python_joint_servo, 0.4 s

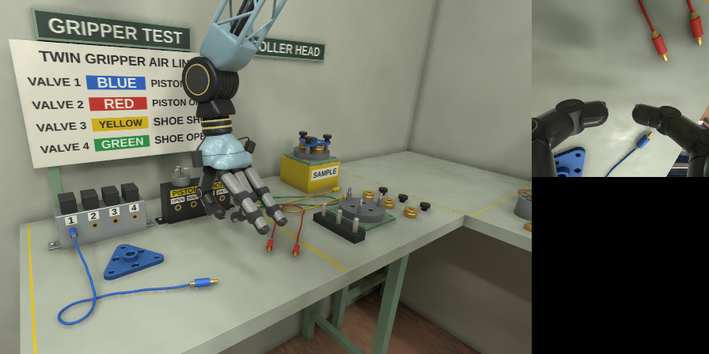R joints 26 64 14 86 -19 43 -166, 719 -194 69, -18 5 -98, -94 29 19, 24, tips 0 -25 158, 30 117 164, 0 23 160, -30 125 156. Torso joints 742. Camera 417 326 369, 37 -87 -33, -91 -41 5
arm.servo_j([0.447, 1.111, 0.240, 1.504, -0.324, 0.759, -2.904])
arm.gripper.move(0.024)
arm.move_thumb(0.000, -0.025, 0.158)
arm.move_index(0.030, 0.117, 0.164)
arm.move_middle(0.000, 0.023, 0.160)
arm.move_ring(-0.030, 0.125, 0.156)
torso.move(0.742)

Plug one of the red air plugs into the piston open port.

arm.servo_j([0.666, 1.125, 0.475, 1.624, -0.766, 0.791, -3.021])
arm.move_index(0.030, 0.123, 0.159)
torso.move(0.741)
